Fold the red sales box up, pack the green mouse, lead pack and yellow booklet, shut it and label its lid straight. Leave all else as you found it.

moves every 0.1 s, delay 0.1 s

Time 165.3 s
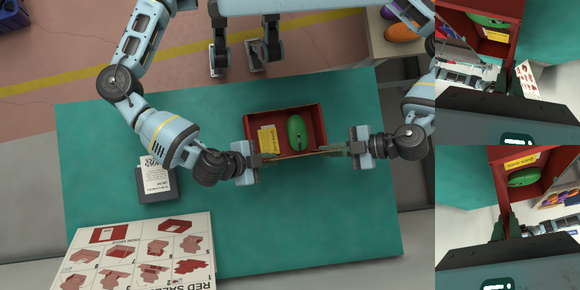C586 R541729255581557511487499599009e439709300 L573727259418557493509500400008e653706331

hold
L499501500500500500516
L499501501500499500500
L500501502500498500537
L501500506500498499500
L503500510500499498540
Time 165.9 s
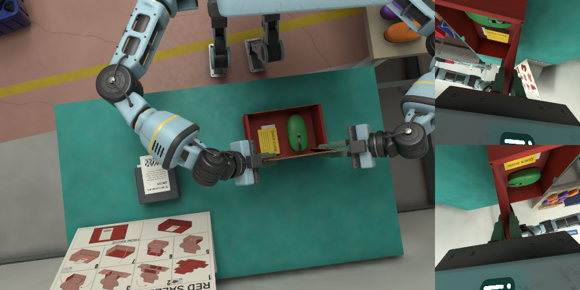C586 R541729255581557510488499599009e439709300 L573728261419557491511500401028e654706332

L508498512501500497539
L515496511501500496530
L527489508501500495500
L537482504501500494494e507485511
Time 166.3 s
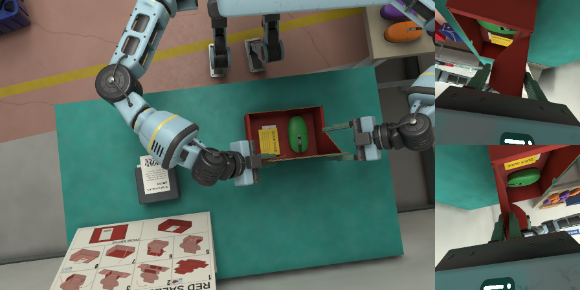C586 R540729254582557509489500599008e439709300 L580725265422562491512500401072e658704337

L535475495501500489500
L526472486502500485490
L514469478502501483500
L507469474502500483500
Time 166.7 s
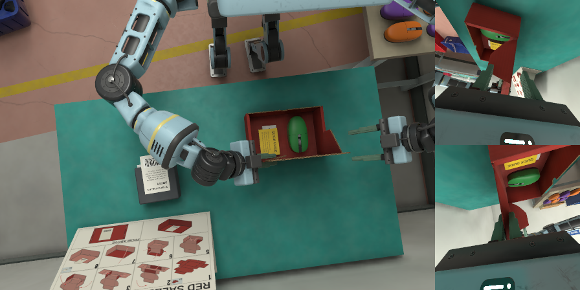C586 R540729254582557509489500599008e438709300 L592713260435576493511500401058e652693334

L502475478502500486500
L499483484501500491500
L499492491501500495500
hold
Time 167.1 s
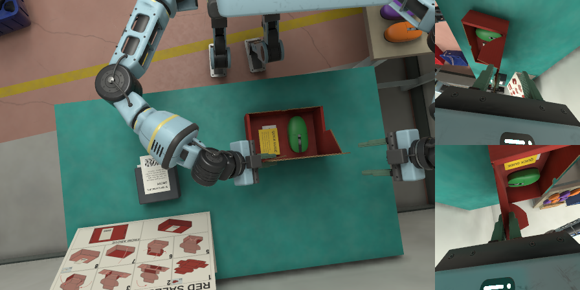C586 R540729254582557509489500599008e439709300 L592705253447585495511501401058e638685326

hold
hold
L494494486498499495503
L489487473496499490500
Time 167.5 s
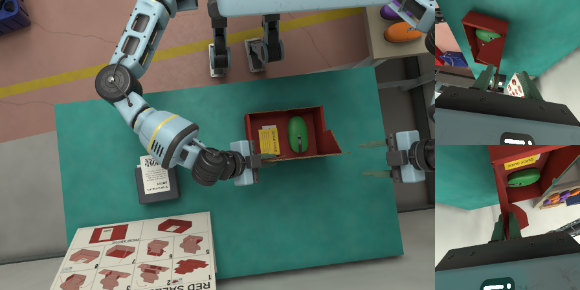C586 R540729254581557509489500599008e438709300 L592704251450586493512499401061e635684325

L479483474496499488500
L468483486496498487500
L461485500498499489500
L463492514503501493500
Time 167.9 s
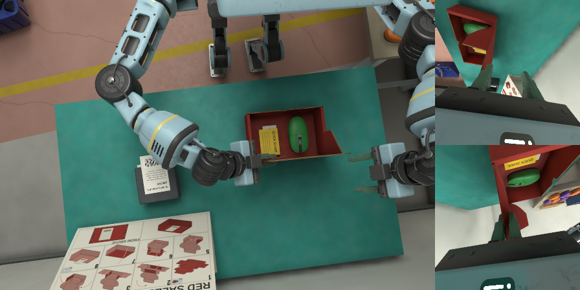C586 R540729254582557509489500599008e439709300 L579696245466593488513492401061e614677320

L473504522506502497503
R500500499500500500500 L486518524505502500500
L494529523504502501500e535505508
R501500497500501500495 L497538520e535508508
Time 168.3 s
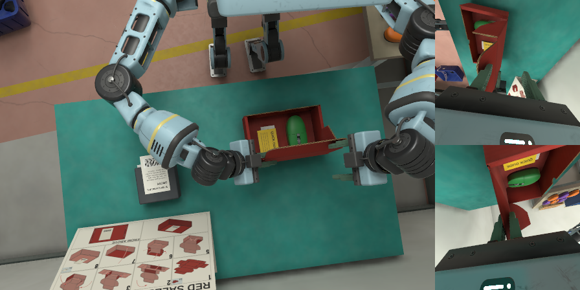C586 R540729255581558510488500599012e439709300 L572702255468595496510499400063e620677322

R501498498500502500494 L498538517503501500485
R501497498501502499493 L499532515508503500500
R501496498502502499493 L499524511511504500493
R500496497502502499492 L499516506510504499500
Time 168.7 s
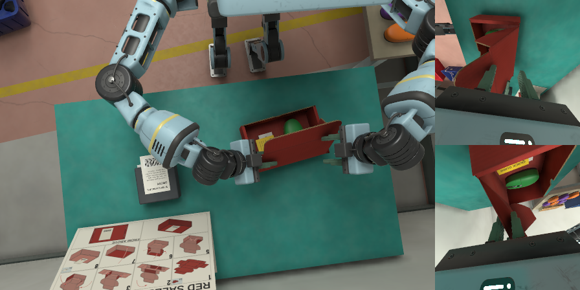C586 R540730255581558510487501599016e439709300 L571712261467594507507509401045e625681322

R500495497502502499492 L500512503507503499500
R500495497502502499492
hold
hold
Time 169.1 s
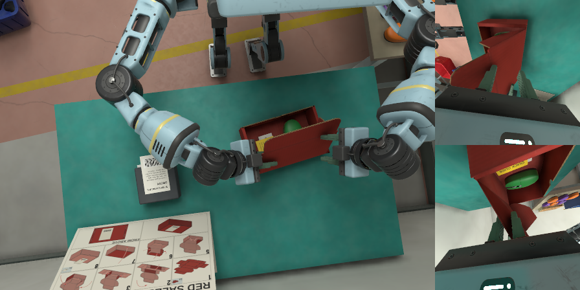C586 R541730255580559510487502599017e439709300 L571713262467593513505516401045e623682320

hold
L500503496500500498500
L500497491500500497500
L500487484498500497500
L500478479495499496500
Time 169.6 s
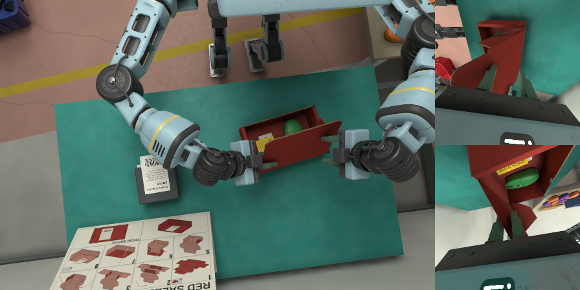C586 R540729254581558510488500599016e439709300 L571712259469594514505516401045e616681318

R501499499500502499493 L501475479490498495500
R501499499500502500493 L502476481486496495500
R500499499500501500494 L503479484483495495500
R501499499500501500495 L503480488482496494500
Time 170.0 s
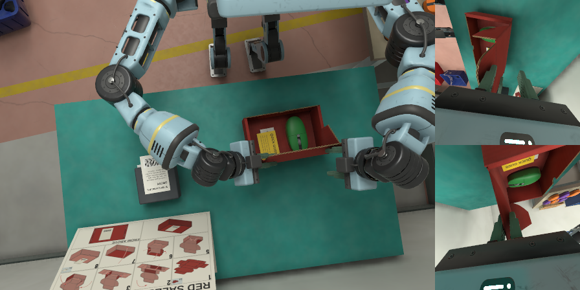C586 R540729254581558510488500599009e439709300 L572702250476597497510500401046e610675320

R500500500 L502480491482497494500
L501480494482497494500
L501482496483497494500e517490512
L501485497483497494500e518497508
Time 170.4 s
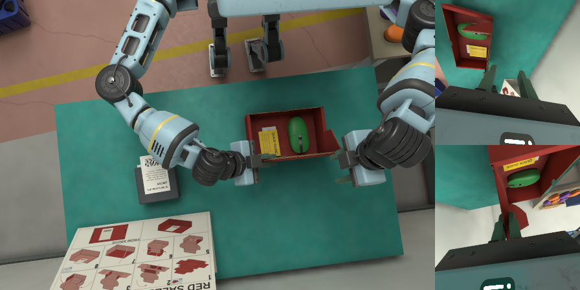C586 R540729254581557509489500599008e439709300 L572693247486595471514473405046e617669325

L500488498482497494500e520502506
L500490499482498494500e520505504
L500492500482498495500e519508502
L500493501482498495500e517510501
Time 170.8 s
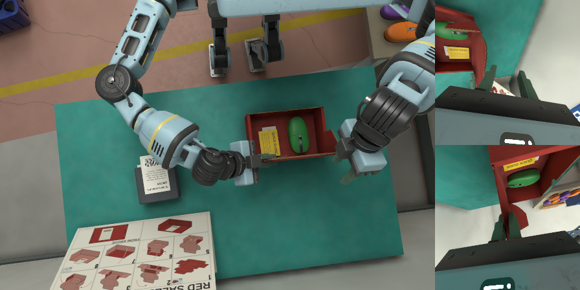C586 R540729254581557509489500599008e439709300 L573689247496584447513447416046e626671327

L500495501483499494500e515513499
L499495502483499494500e513515497
L499496503482499495500e512513498
L500496503483499495500e511507502
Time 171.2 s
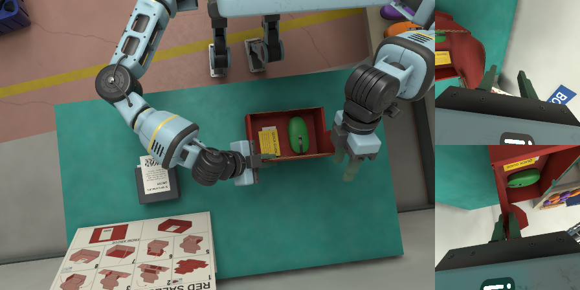C586 R540729254581557509489500599008e439709300 L572687248504567426509426433046e632676327

L500497503487499495500
L499499503491500497500
hold
hold
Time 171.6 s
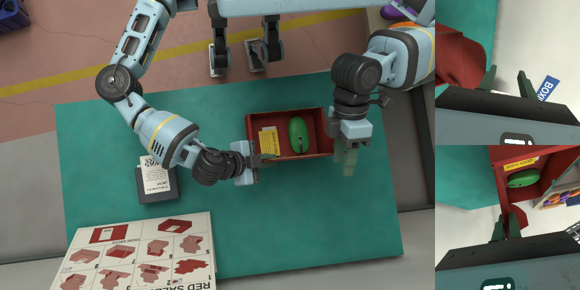C586 R540729254581557509489500599008e439709300 L572686249507553416505415447046e634677328

hold
hold
L502506502
L503511505
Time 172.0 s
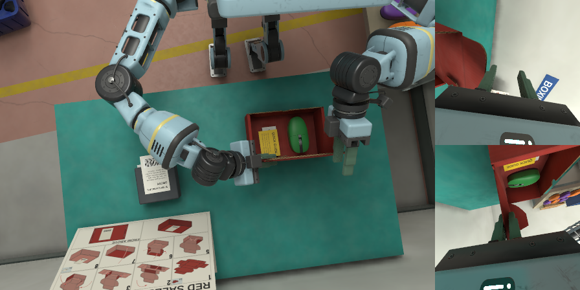C586 R540729254581557509489500599008e439709300 L572687249507553416505415447046e635677328

L502511513
L500510521
L499515524
L499520523
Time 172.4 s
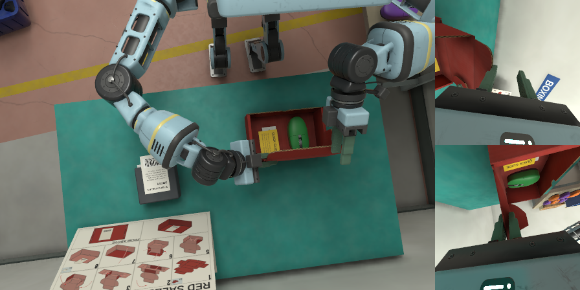C586 R540729255581558509488501599008e439709300 L572690257507552415505415448043e638678330

L499522517
L500520510
L500513504500500500500
L501506501
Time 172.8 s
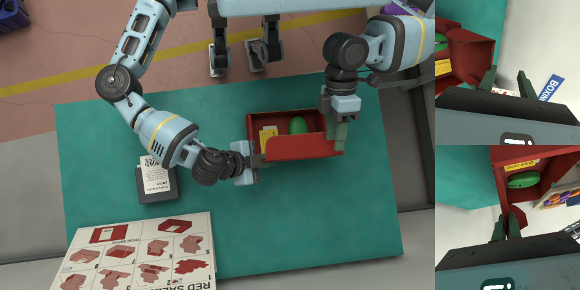C586 R540729254581557509489500599008e439709300 L572697263508553415505415447045e640680330

hold
hold
L501505499505501501503
L502508499511501503503
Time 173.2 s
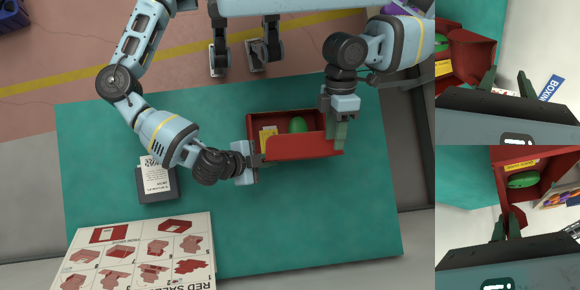C586 R540729254581558509489501599008e439709300 L572697263507555417505416445046e640680330

L503511498515501504500
R500500499 L503513497518501505504
L503513496520502505500
L502513495519502506505
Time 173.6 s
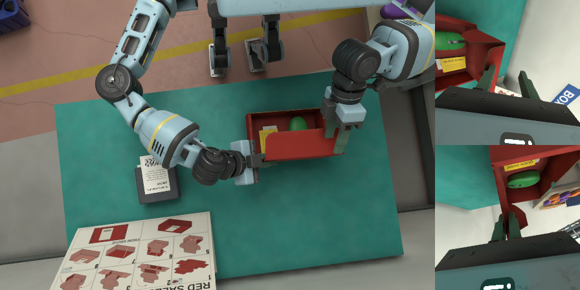C586 R541729254581558509489500599008e439709300 L572701262500574433510433426051e640682328

L502513495519501506500e495505494
L502514495519502506507e493504493
L502514495519503506500
L502515495519503506500
